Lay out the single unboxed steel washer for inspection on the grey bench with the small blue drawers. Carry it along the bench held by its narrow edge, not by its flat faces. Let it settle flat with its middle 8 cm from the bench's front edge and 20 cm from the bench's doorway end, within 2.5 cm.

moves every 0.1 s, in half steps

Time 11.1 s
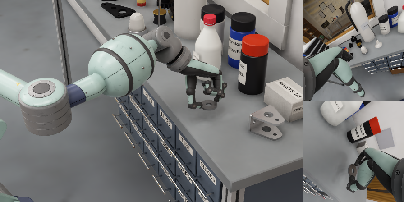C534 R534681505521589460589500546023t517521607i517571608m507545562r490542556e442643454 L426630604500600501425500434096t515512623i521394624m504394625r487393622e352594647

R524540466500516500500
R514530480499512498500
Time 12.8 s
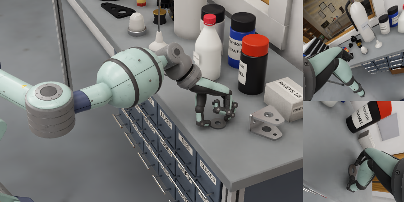C534 R539690500517589458593500537023t517521607i517571608m507545562r490542556e444646456 L427631604500600501425500434096t515512623i521394624m504394625r487393622e352594647

hold
hold
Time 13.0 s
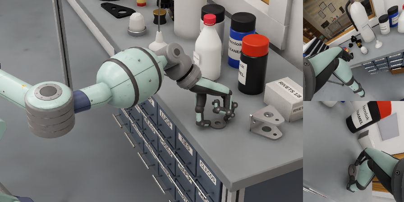C534 R539690500517589458593500537023t517521607i517571608m507545562r490542556e444646456 L426631604500600501425500434096t515512623i521394624m504394625r487393622e352594647

Rt499506498i501493498r500501500
Rt500502499i501498499r500501500
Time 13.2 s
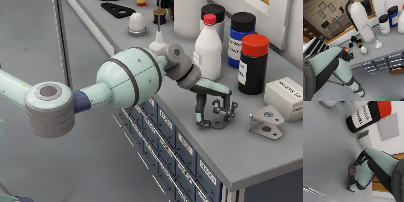C534 R539690500517589458593500537023t517521607i517572608m507545562r490543556e444646456 L426631604500600501425500434096t515512623i521394624m504394625r487393622e352594647

Rt500499500i500501500r500499500
Rr500499500
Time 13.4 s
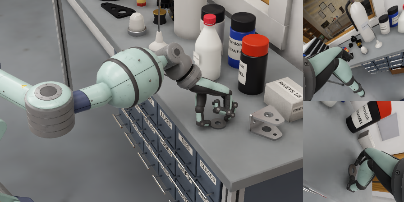C534 R539690500517589458593500537023t517521607i517572608m507545562r490542556e444646456 L426631604500600501425500433096t515512623i521394624m504394625r487393622e352594647

Rt500498500
Rt499496500i499504500m500499504r500499504
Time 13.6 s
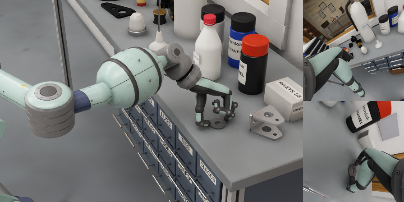C534 R539690500517589458593500537025t517519607i517572608m507545562r490542556e444646456 L426631604500600501425500433096t515512623i521394624m504394625r487393622e352594647

Rt499493503i499507502m500499506r500499505
Rt499494504i499508504m500500506r500500506
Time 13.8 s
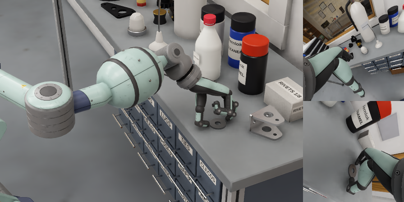C534 R539690500517589458593500537031t516515608i516578609m507544567r490541560e444646456 L426631604500600501425500433096t515512623i521394624m504394625r487393622e352594647

Ri499505503m500500506r500499506
Rm500500506
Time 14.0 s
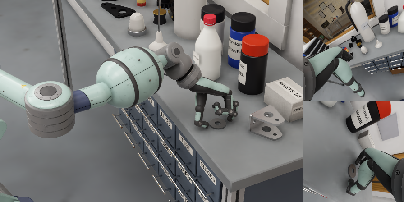C534 R539690500517589458593500537034t515513610i515580611m507544571r490541564e444646456 L426630604500600501425500433096t515512623i521394624m504394625r487393622e352594647

Rr500499503
R499496496t500499500
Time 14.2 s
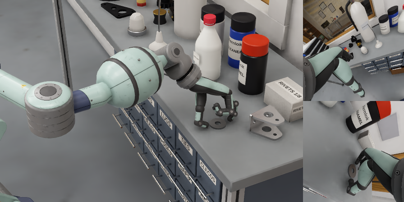C534 R539690500517589458593500537034t515513610i515581611m507544573r490540565e444646456 L426631604500600501425500433096t515512623i521394624m504394625r487393622e352594647

R499490496
R497472497
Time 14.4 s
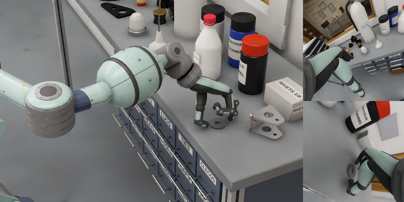C534 R539689500517589458593500537035t515512610i515581611m507544574r490540566e444646456 L426631604500600501425500433096t515512623i521394624m504394625r487393622e352594647

R497456497
R490440491
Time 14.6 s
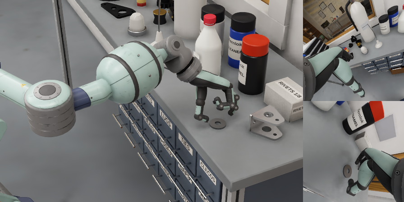C534 R538684500517589458593500537035t515512610i515581611m507544574r490540566e444645456 L426631604500600501425500433096t515512623i521394624m504394625r487393622e352594647

R481434484
R473430474
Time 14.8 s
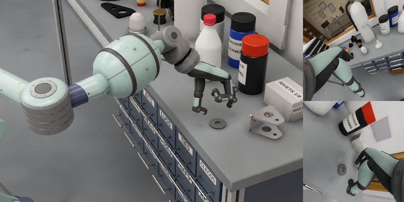C534 R536677498517589458593500537035t515512610i515581611m507544574r490540566e443643454 L426631604500600501425500433096t515512623i521394624m504394625r487393622e352594647

R467436469
R470450471
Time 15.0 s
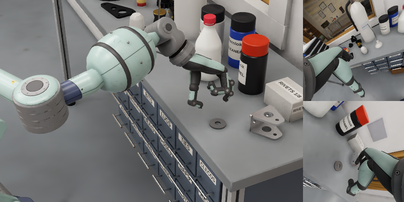C534 R533670496517589458593500537035t515512610i515581611m507544574r490540566e441639451 L426631604500600501425500433096t515512623i521394624m504394625r487393622e352594647

R475468477
R487486488
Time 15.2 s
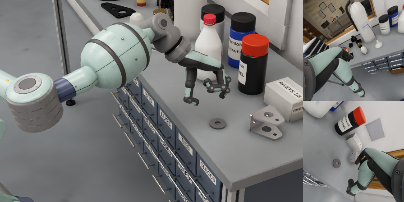C534 R531668494517589458593500537035t515512610i515581611m507544574r490540566e438637449 L426630604500600501425500433096t515512623i521394624m504394625r487393622e352594647

hold
hold
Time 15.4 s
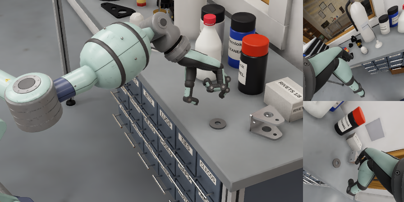C534 R531668494517589458593500537035t515512610i515581611m507544574r490540566e438637449 L426631604500600501425500434096t515512623i521394624m504394625r487393622e352594647

R497500497
hold
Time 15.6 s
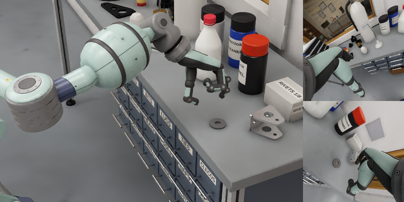C534 R531668494517589458593500537035t515512610i515581611m507544574r490540566e438637449 L427631604500600501425500433096t515512623i521394624m504394625r487393622e352594647

hold
hold
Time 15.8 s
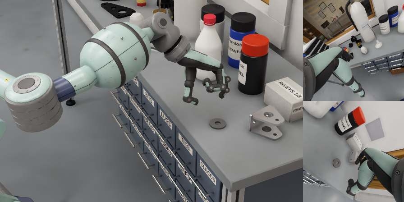C534 R531667494517589458593500537035t515512610i515581611m507544574r490540566e438636449 L426630604500600501425500433096t515512623i521394624m504394625r487393622e352594647

hold
hold
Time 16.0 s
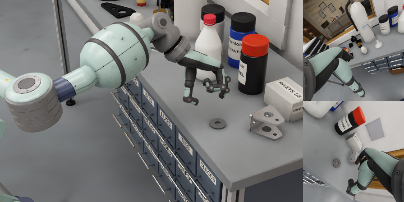C534 R531668494517589458593500537035t515512610i515581611m507544574r490540566e438636449 L426631604500600501425500434096t515512623i521394624m504394625r487393622e352594647

hold
hold
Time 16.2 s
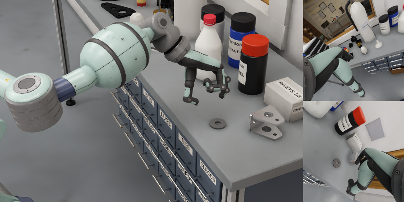C534 R531668494517589458593500537035t515512610i515581611m507544574r490540566e438637449 L426631604500600501425500433096t515512623i521394624m504394625r487393622e352594647

hold
hold
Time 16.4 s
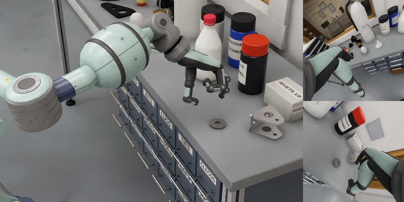C534 R531668494517589458593500537035t515512610i515581611m507544574r490540566e438637449 L426631604500600501425500433096t515512623i521394624m504394625r487393622e352594647

done
